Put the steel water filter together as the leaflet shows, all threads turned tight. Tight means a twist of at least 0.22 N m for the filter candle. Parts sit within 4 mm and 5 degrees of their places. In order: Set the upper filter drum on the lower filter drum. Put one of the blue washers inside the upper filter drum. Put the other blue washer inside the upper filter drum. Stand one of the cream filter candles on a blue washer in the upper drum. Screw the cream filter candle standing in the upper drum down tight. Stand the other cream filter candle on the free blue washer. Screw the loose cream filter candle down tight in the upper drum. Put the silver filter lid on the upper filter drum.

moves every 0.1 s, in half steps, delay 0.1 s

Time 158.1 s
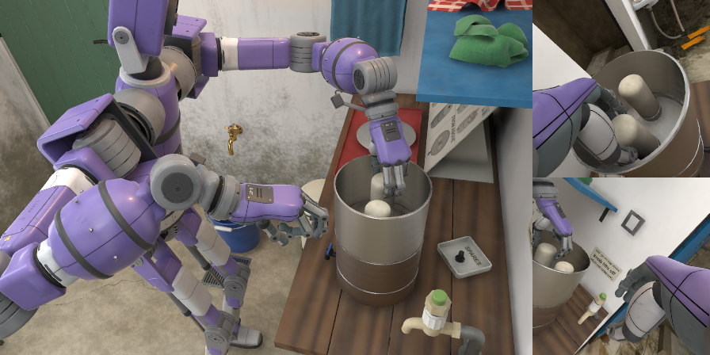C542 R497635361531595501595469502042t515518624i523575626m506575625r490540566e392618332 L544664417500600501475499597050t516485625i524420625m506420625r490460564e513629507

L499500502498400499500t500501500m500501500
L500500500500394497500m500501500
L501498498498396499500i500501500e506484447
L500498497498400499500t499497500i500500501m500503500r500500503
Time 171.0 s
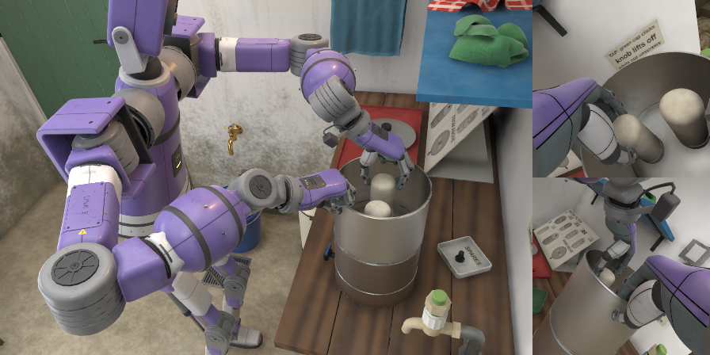C542 R519659397539591515585458532000t515540624i523553625m506553625r490543556e424617331 L544664417501600500402501521047t515484625i524422626m506423626r490460566e514627497

L500500500500558500500t504458485i498522495m499519493r500500497
L502500501499564502500t503462487i498520496r500500497
L500500500499564502500t503464488i498521495m500519494r500500497
L500500500500562500500t502468490i499519496m500516495r500500497
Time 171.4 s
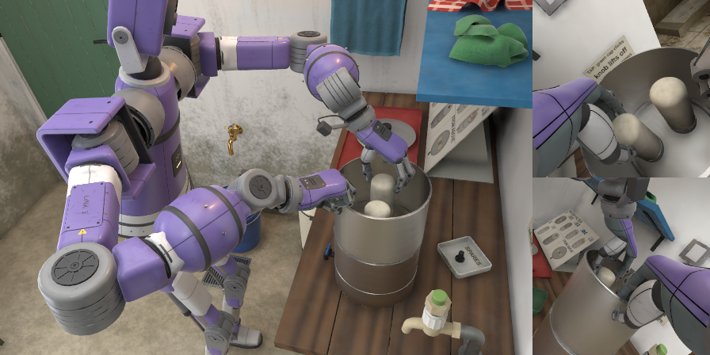C542 R518659397539591515585458532000t515540624i523553625m506553625r490543556e424617331 L544664417500600501418500557043t516481624i524422626m505425625r490460563e514628505

L500500500500564500500t500473493i499516497m500514496r500500497
L497500500499566502500t499478495i499514498m501511497r500499497
L497500500500564503500t497482496i499512498m501509498r500499497
L497500500502564501500t495484496i500511498m501508498
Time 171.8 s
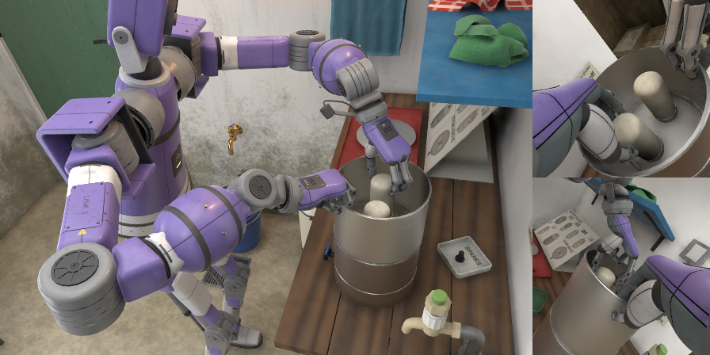C542 R518659397539591515585458532000t515539624i523552625m506553625r490543556e424617331 L544664417500600500452500588043t519481624i523421626m505425625r490459558e513629509

L494500498500548500500t493484497i500513498r500499499e503498490
Lt493481496i500516498m501508498
L490500497502508501500t497478494i500518497m501508497r500499499
Lt497478495m501508498
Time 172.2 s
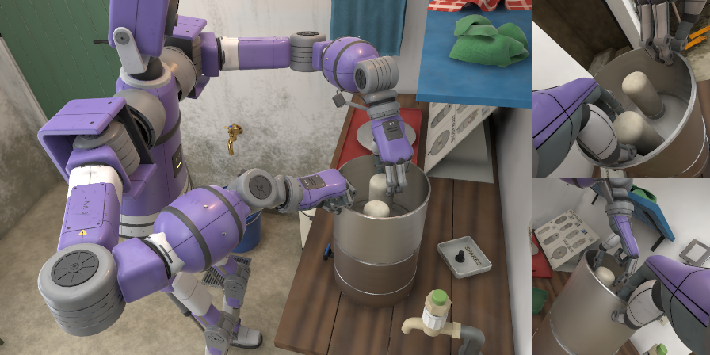C542 R518659397539591515585458532000t515539624i523552624m506552625r490543556e424618331 L545664417501600500480501598041t516480624i522421625m505428625r490458556e513629508

Ri499495498 Lt497480495i500515497m501507498
Lt499491498i500507499m501503499
Lt500501500i500499500m500499500r500500501
Li500499500
Lt500501500i500498500m500498500
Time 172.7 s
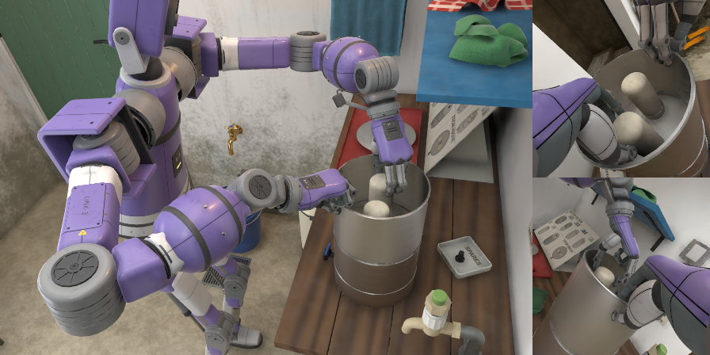C542 R518659397539591515585458532000t515539624i523552624m506552625r490543556e424618331 L545664417501600500481500598045t515483624i522420625m504426625r490457556e513629508

L496502502t501501500i500498500m500499500
Lt501502500i500497500m500498500
Li500499500m500498499
Li500501500
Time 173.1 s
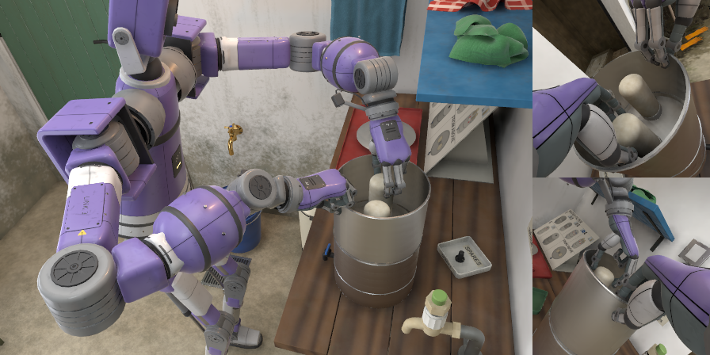C542 R518659397539591515585458532000t515539624i523552625m506552625r490543556e424618331 L544664417500600500482500598050t516485624i522417625m504423625r490457557e513629508

Lt499499500i502501500m502499500r500502504
L500500500t499495500i502504500m502499501r500503509
Li501505500m502499501
L500500500t500496500i500505500r500500505
Lt501490499i499505500m500506499r500499501
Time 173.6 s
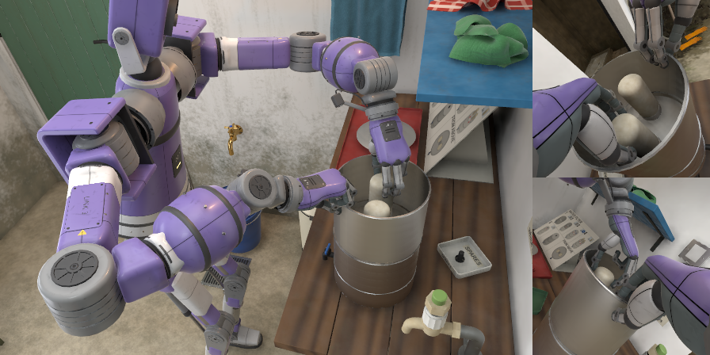C542 R518659397539591515585458532000t515539624i523552625m506552625r490543556e424618331 L544664417500600500482500598047t515483624i524420625m506421625r490460564e513629508

Lt502473493i499513498m500513496r500499498
Lt504459486i498521496m499520494r500500497
Lt505459485i498521495r500500497
Li498522495m500520494r500500497
Lt504464488i498520496m500518495r500500497
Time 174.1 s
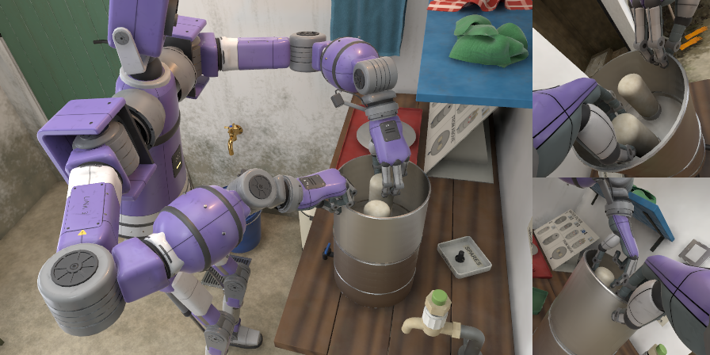C542 R518659397539591515585458532000t515539624i523552625m506552625r490543556e424618331 L544664417500600500482500598043t514480624i524422625m506423625r490459563e513629508

Lt504468490i498517497m500516496r500500497
R502498501 L500498500t503473492i498515497m500513496r500499497
R502496501 L500494500t503477494i499512498m500511497r500499497
R503496503500502500500 L501494498500504500500t502481496i499510499m500509498
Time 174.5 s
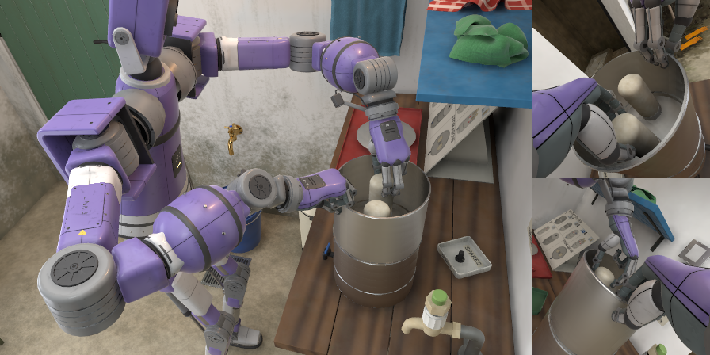C542 R518659397539591515585458532000t515539624i523552625m506552625r490543556e424618331 L544664417500600501482499598043t514481624i524422625m506423625r490459559e513629508

R500496506500506500500 L501494498500506500500t502482496r500499498
R496498507500510500500 L501496498497508500500t502482496m500508498
R496498507501510498500 L500496497497510500500t502481496r500499499
R496498507501510498500 L501496496500510500500t502478495i499512498m500510498
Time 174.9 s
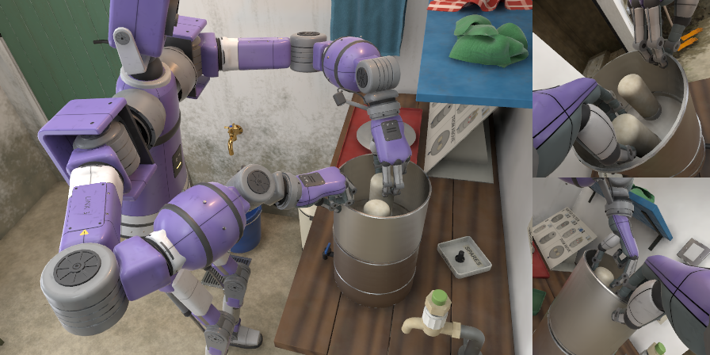C542 R518659398539591513586458529000t515539624i523552625m506553625r490543556e425618331 L544663417500600500486500599044t515481624i524422626m506423625r490458556e514629507

R495498506498510499500 L500496494500510500500t503473494i499514498m500512497
R496500505498506499500 L498498496t503473493
R500504503 L498502499t502476494i499512498m500511497
Lt501489498i499505499m500505499
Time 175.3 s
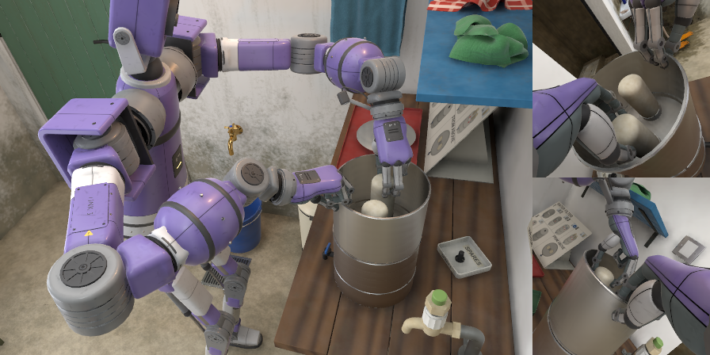C542 R517659399541591510588458524000t515539624i523552625m506553625r490543556e427619331 L545664416500600500492500600044t515481624i524422626m506423625r490457556e514629505

R500500500 Lt500501500i500499500m500499500
hold
Lt500501500i500498500m500498500
Lt501501500i500498500m500498500
Lt501502500i500497500m500497500
Lt501502500i500499500m500498500
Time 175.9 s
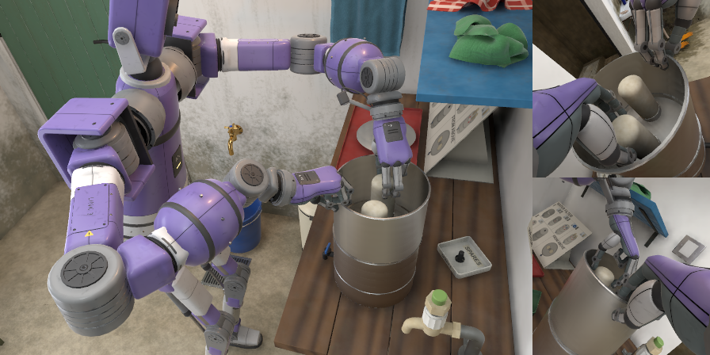C542 R517659399541591511588458524000t515539624i524553625m506553625r490543556e427619331 L544664416500600500492500600050t514485624i524419626m506420626r490457556e514630505

hold
Lt500502500i500501500r500502504
Lt500501500m501501500r500501505
Lr500501505
Lr500501506
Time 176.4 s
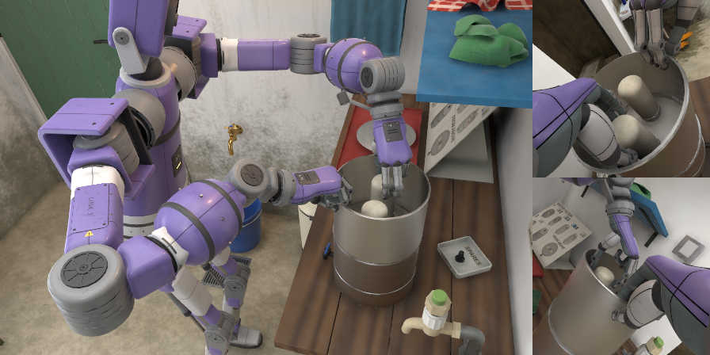C542 R517659399541591510588458524000t515539624i524553625m506553625r490543556e427619331 L544664416500600500492500600053t515487624i524419626m506419626r490459560e514630505

Lr500501505
hold
Rt503518493
Rt501508497i499497499m500496498 L500492500496502499500
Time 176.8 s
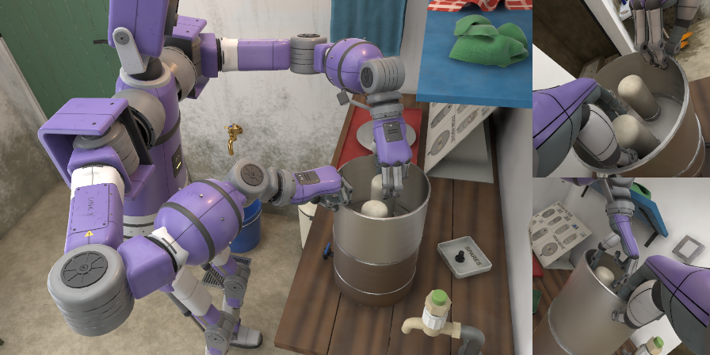C542 R517659399541591510588458524000t515539624i524553625m506553625r490543556e427619331 L544664416500600500492500600053t515487624i524419626m507420626r490460565e514630505

Rt500499500i500501500m500501500 L499480502490500499500
L493466505486496498500
Rt500499500i500502500m500502500 L489454507485494495500
Rt500499500i500503500m500502500 L483450517488488492500
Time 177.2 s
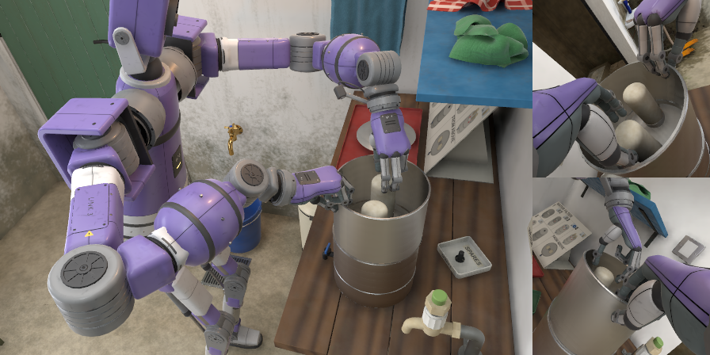C542 R517659399541591511587458524002t515537625i524554625m506554626r490543556e427619331 L543658416501600492491508599053t515487624i524419626m507420626r490460566e513630509

Rt500497500i500504500m500504500 L478452531491482492500
Rt500491499i500510500m500510499r500498504 L486466556495478493500
Rt500488500i500511501m500512500r500499505 L499486581495478496500e477492585
R500492500501500496500t500492500r500499506 L512506594496480499500e469500592
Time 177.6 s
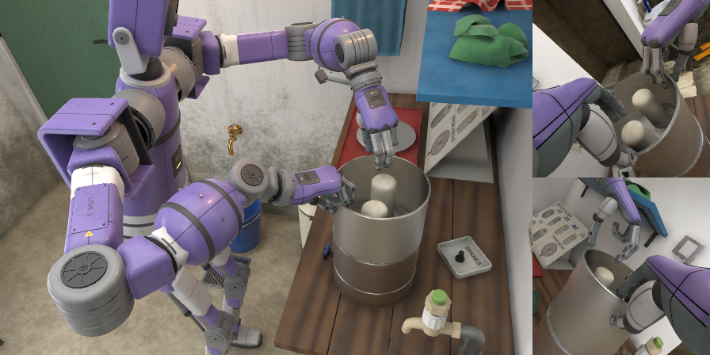C542 R517659399541591511587458523015t515531624i523561625m506562625r490542558e427619331 L540650425509599487478514596053t515487624i524419626m507420626r490460566e512628520

R499480502505500488500t501500500i500501500m500501500r500499506 L522518598496480499500
R495472496505500485500t501497500i500504500m500503500 L526530596497482500500
R492464488503502484500t500492500i500509500m500508500r500499503 L526536593497484500500
R483460467502504491500t500492500 L527544594497484500500
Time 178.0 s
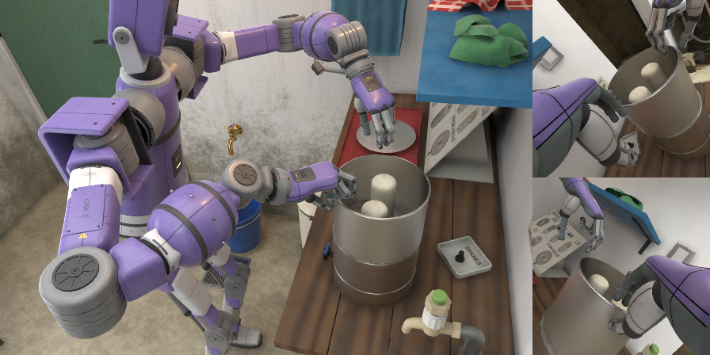C542 R517654399548587513584450522028t515525624i523568625m506569625r490540565e424620331 L545654446511598485465518592053t515487624i524419626m507420626r490460566e504629539

R471464441502506504500 L528548593499484502500
R458472420500510513500 L528550590499486502500
R450480407497514516500 L530552589499486502500
R446486406497516516500 L530554589497484500500e457498544
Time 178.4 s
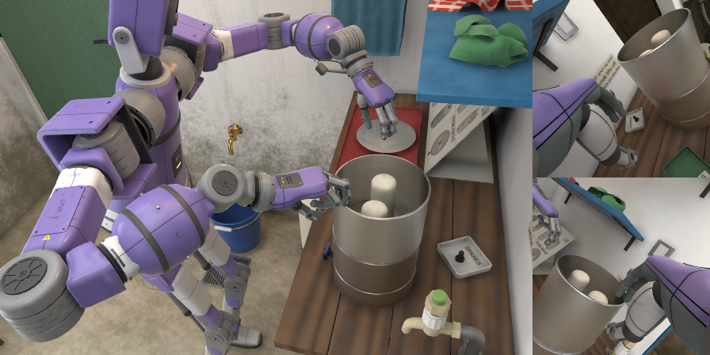C542 R510647384546588510587453517041t515519624i523575626m506575626r490540566e409618330 L551665466512598485454519587053t515487624i524419626m507420626r490460566e493632553

R445492408497518516500 L530554589498484499500
R443494409497518516500 L530554589500486500500
R444494412498518514500 L530554589499486502500
R452496424500516513500e446514517 L531554590497484500500
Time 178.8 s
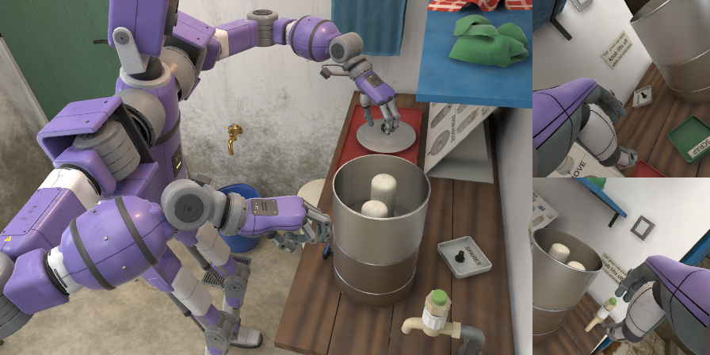C542 R497645364537593503593463506042t515519624i523575626m506575626r490540566e390619332 L558676485514598485445520581053t515487624i524419626m507420626r490460566e484632561

R464498443499512510500 L531556590497484500500
R482498469499506507500 L530554589498484499500
L530556589498484499500
L530554589498486499500
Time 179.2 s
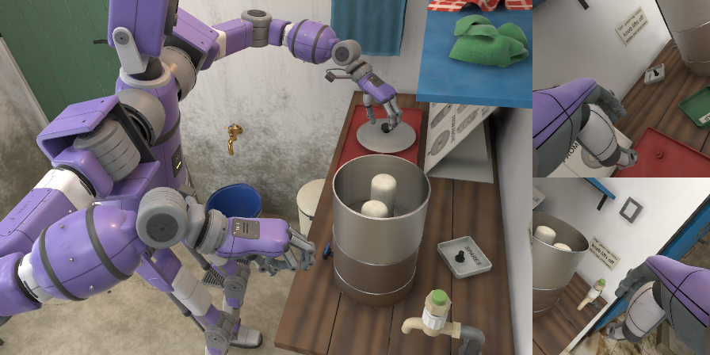C542 R491645354531595500595469499042t515519624i523575626m506575626r490540566e381621335 L564688505516598485436522573053t515487624i524419626m507420626r490460566e479633565

L528554587500486500500
L530556589500484500500
L530556589498484499500
L530554589498486499500e509528484
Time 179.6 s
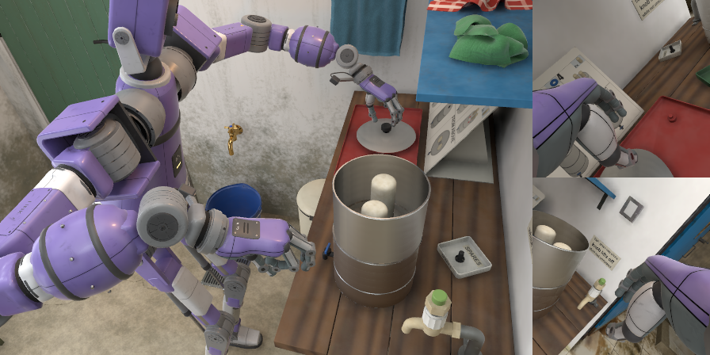C542 R491645354531595500595469499042t515519624i523575626m506575626r490540566e381621335 L570700524518597486428523565053t515487624i524419626m507420626r490460566e478637565

L528552584498486499500e515530479
L524542568498488499500
L517534551500490500500
L511516530
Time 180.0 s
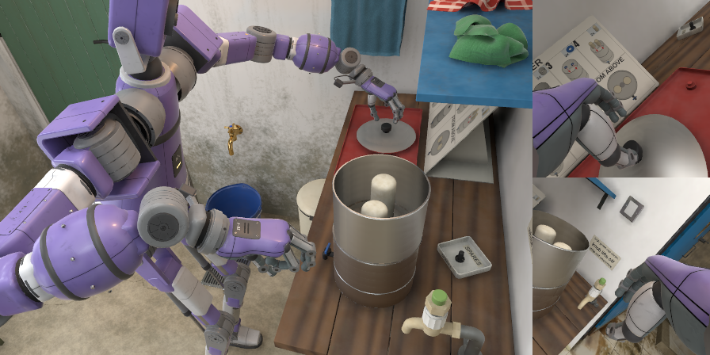C542 R491645354531595500595469499042t515519624i523575626m506575626r490540566e382621335 L576710540519597485422524558053t515487624i524419626m507420626r490460566e480644561

hold
L502500501
hold
hold
hold
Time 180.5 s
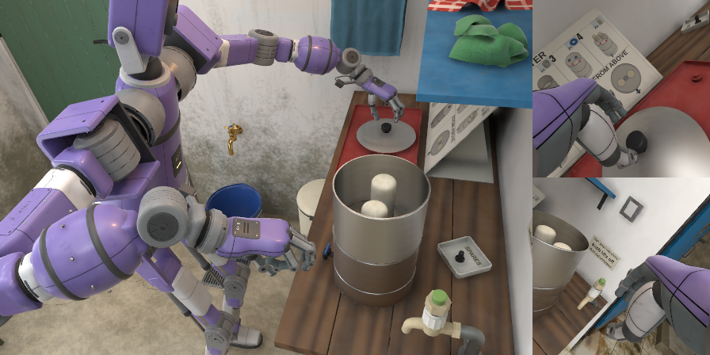C542 R491645354531595500595469499042t515519624i523575626m506575626r490540566e382621335 L577712543520597486421524557053t515487624i524419626m507420626r490460566e482646559

hold
hold
L500498500
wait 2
L500510497
L501518498
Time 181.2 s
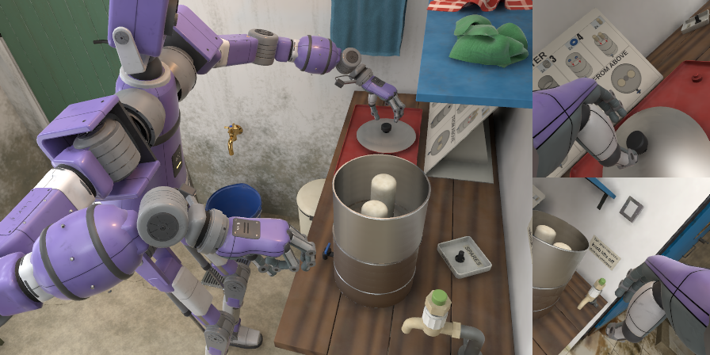C542 R491645354531595500595469499042t515519624i523575626m506575626r490540566e382621335 L577711543520597486421524557053t515487624i524419626m507420626r490460566e481646559

L501528498
L500532500
L500532500
L500524500
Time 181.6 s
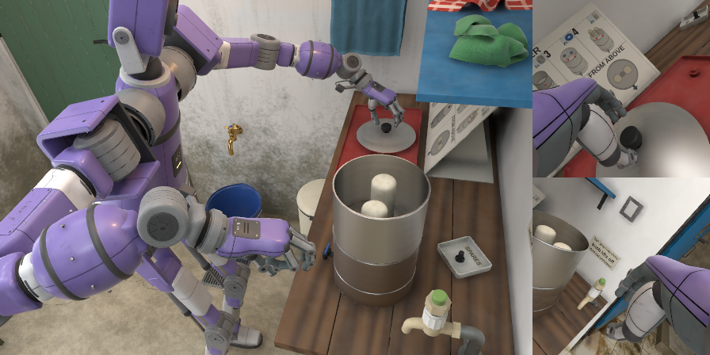C542 R491645354531595500595469499042t515519624i523575626m506575626r490540566e382621335 L577717543520597486421524557053t515487624i524419626m507420626r490460566e483649556

L500514500
hold
hold
Lt500497500i500503500m500503500
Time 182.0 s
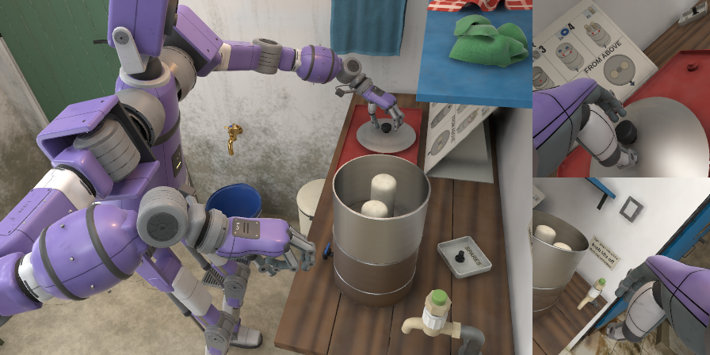C542 R491645354531595500595469499042t515519624i523575626m506575626r490540566e382621335 L577720543520597486421524557053t515487624i524419626m507420626r490460566e484651554

Lt500492500i500508500m500509500
Lt500488500i500512500m500512500
Lt500489500i500513500m500513500
Lt500489500i500513500m500512500
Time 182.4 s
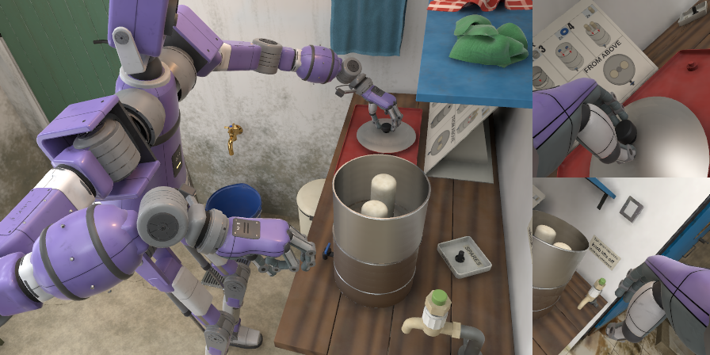C542 R491645354531595500595469499042t515519624i523575626m506575626r490540566e382621335 L577720543520597486421524557033t515478625i524429626m507430626r490460566e484651554

Lt500499500i500502500m500506500
Lt501485496i499508497m499506496r500500499
Lt503469488i497515494m499513492r500500497
L500500500t505457481i497522492m499519490
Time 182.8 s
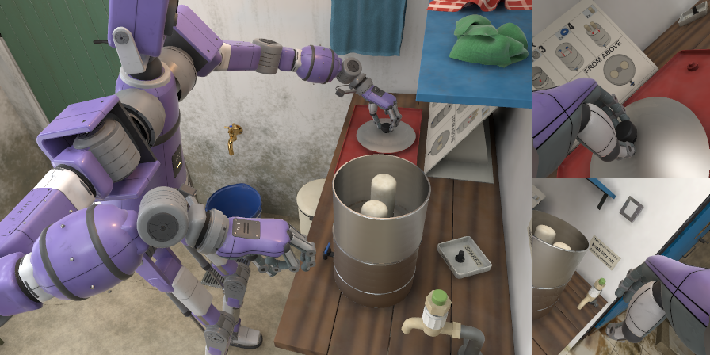C542 R491645354531595500595469499042t515519624i523575626m506575626r490540566e382621335 L577720543520597486421524557027t515476625i524433626m506435625r490460565e484651554

L500492500t506459482i497522492r500500497
L501484498t506459481i496524491m499521490r500500497
L500476500m499520491
L500468500r500500497
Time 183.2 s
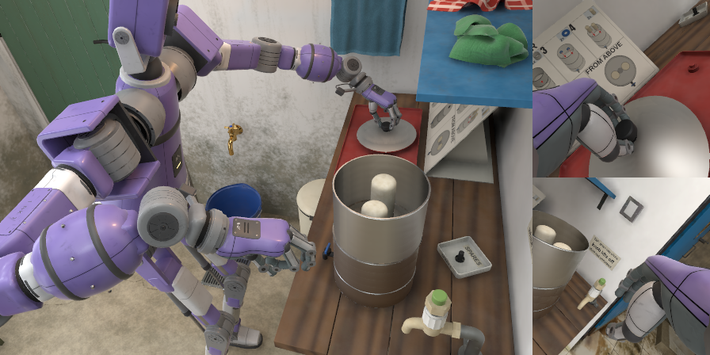C542 R491645354531595500595469499042t515519624i523575626m506575626r490540566e382621335 L577718543520597486421524557024t515474624i524433626m507436625r490459561e483650555

L500470500t505463484i497522492m499517492
L500478500t505459481i497524491m498519491r500499497
hold
hold
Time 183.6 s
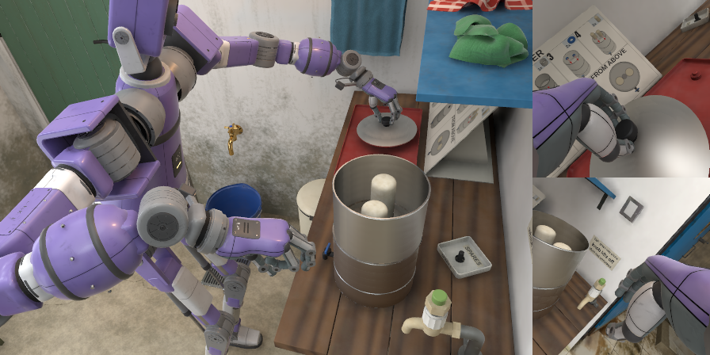C542 R491645354531595500595469499042t515519624i523575626m506575626r490540566e382621335 L577713543520597486421524557024t515474624i525433626m505437625r490459557e482647558

Lm500517492r500499499
hold
L500496497
L498488487
L492476475500498500500
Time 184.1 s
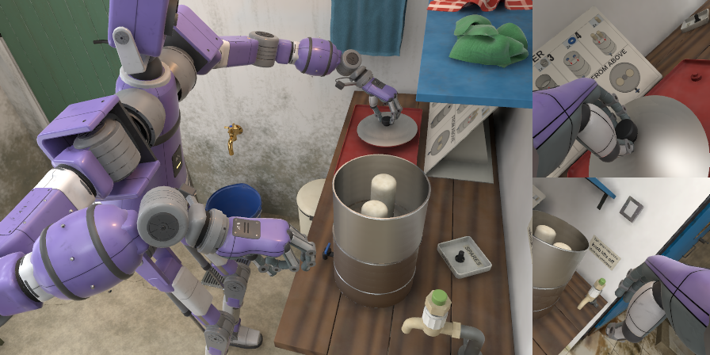C542 R491645354531595500595469499042t515519624i523575626m506575626r490540566e382621335 L577713542520597486421524557023t515474624i525433626m504438624r490458556e482647558

L482460456
L475446439499498502500
L475436431499498502500e482442530
L474432425499496502500
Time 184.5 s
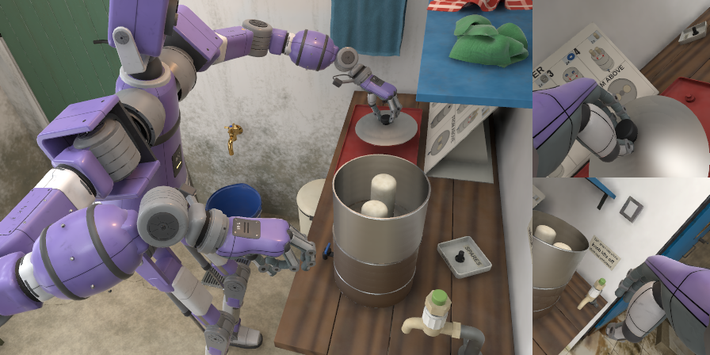C542 R491645354531595500595469499042t515519624i523575626m506575626r490540566e382621335 L573703532519597487420524556023t515474624i525433626m504438624r490458556e478640564

L474430423
L471430420499498502500
L471430423499496502500i495525490r500499499
L473432424499496502500
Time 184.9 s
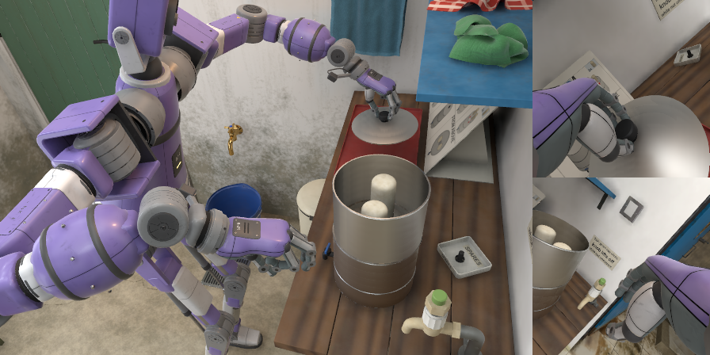C542 R491645354531595500595469499042t515519624i523575626m506575626r490540566e382621335 L567688515519597487419523554023t515474624i525433626m504438624r490458556e475630568

L474430423
L474430423500496503500
L473430421
L473430421499498502500
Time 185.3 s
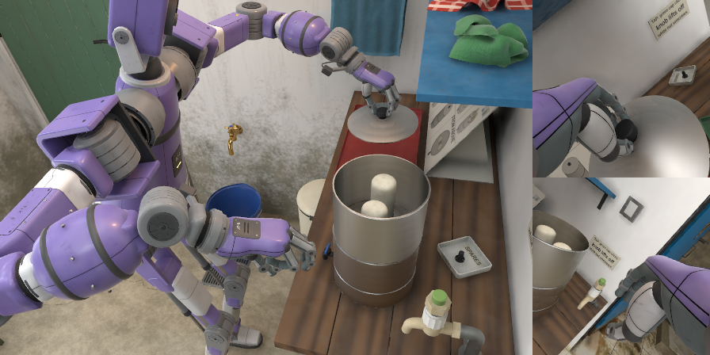C542 R491645354531595500595469499042t515519624i523575626m506575626r490540566e382621335 L562674498519598488417522552023t515474624i525433626m504438624r490457555e476628567

L474432423499498502500
L474432420500496500500
L474432420500496500500e547494464
L471434420e551490456
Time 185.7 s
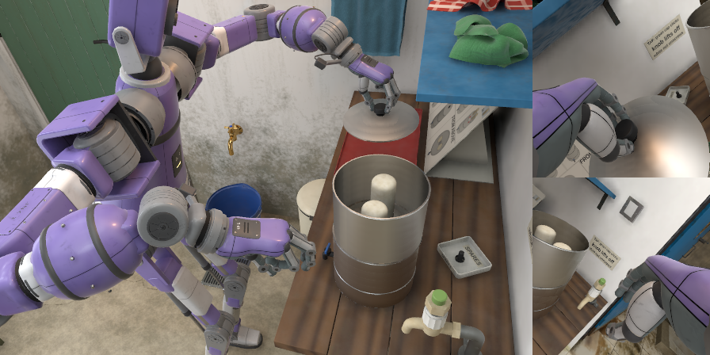C542 R491645354531595500595469499042t515519624i523575626m506575626r490540566e382621335 L556659481519598488416522550023t515474624i525433625m504438624r490457555e484628562

L471438420500498503500e553490451
L471440417e559490437
L472444413499498502500e559488432
L472456413499496502500e555486426
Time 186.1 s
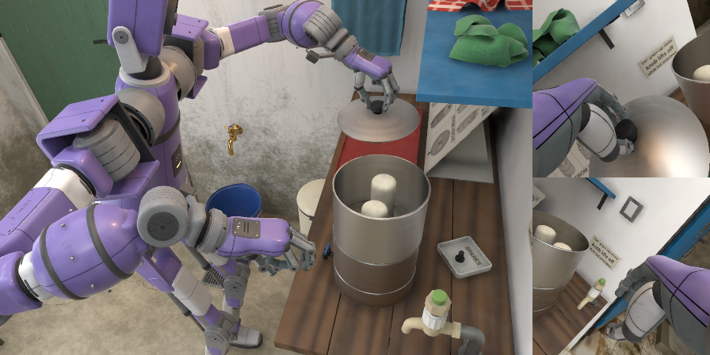C542 R491645354531595500595469499042t515519624i523575626m506575626r490540566e382621335 L550646464517598488415521548023t515474624i525433625m504438624r490457555e495626552

L472464410500496500500e553484419
L475478410e547486417
L473488406500498500500
L471492399499496502500
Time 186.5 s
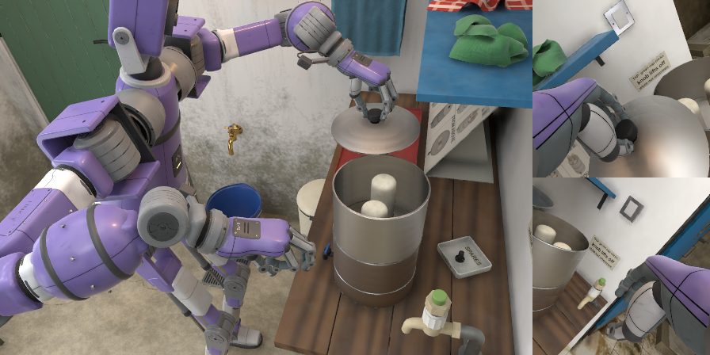C542 R491645354531595500595469499042t515519624i523575626m506575626r490540566e382621335 L544639444517598489414521546023t515474624i525433625m504438624r490457555e506623535

L471500399i495526490m501516493
L471506399500498500500
L474510407500496500500e514492407
L477512417e506492416
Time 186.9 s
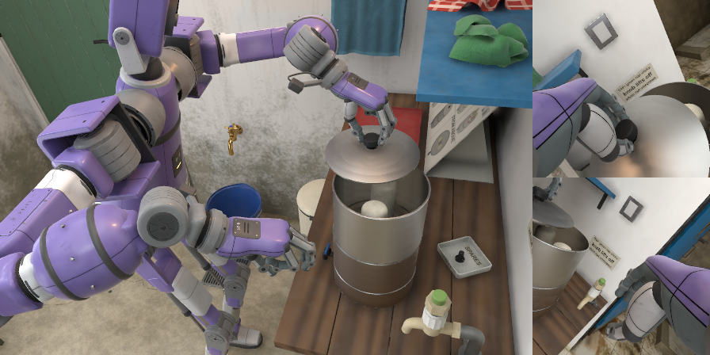C542 R491645354531595500595469499042t515519624i523575626m506575626r490540566e382621335 L538640423517598489412520544023t515474624i524433626m505438625r490457555e513622513

L482512435500498500500
L488510456
L496504480
L500500494
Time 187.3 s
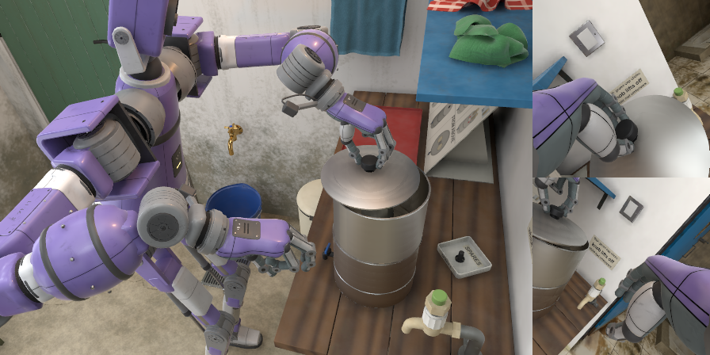C542 R491645354531595500595469499042t515519624i523575626m506575626r490540566e382621335 L534642410517598490412519543023t515474624i524433626m505438625r490457555e514621499

hold
hold
L504500498
L511502496
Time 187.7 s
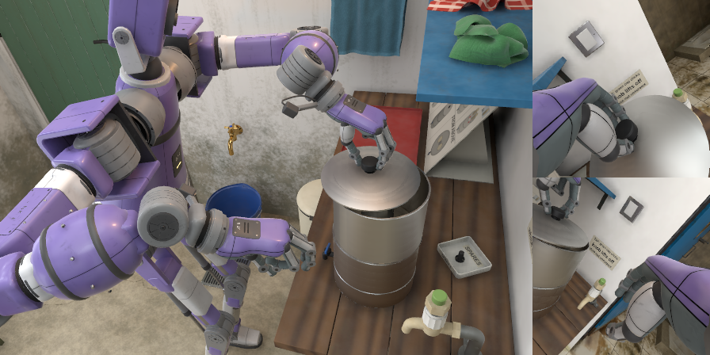C542 R491645354531595500595469499042t515519624i523575626m506575626r490540566e382621335 L535642410517598490412520543023t515474624i524433626m505438625r490457555e514621498

L516502493
L518502492502500501500
L516502493
L515502495
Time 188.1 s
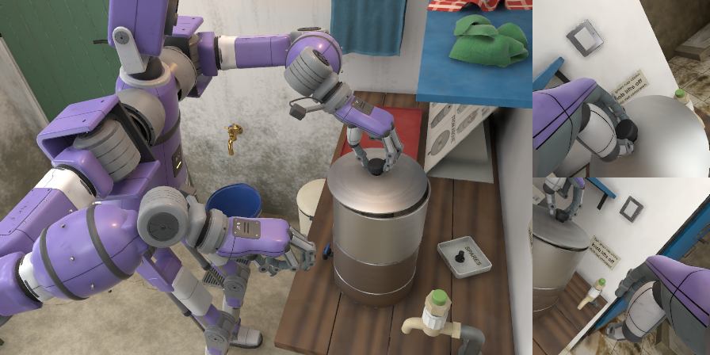C542 R491645354531595500595469499042t515519624i523575626m506575626r490540566e382621335 L538643408516598490412519543023t515474624i524433626m505438625r490457555e514622497

L510506495
L504512498
L500512500
L500512500t503468488i497520493m500512495
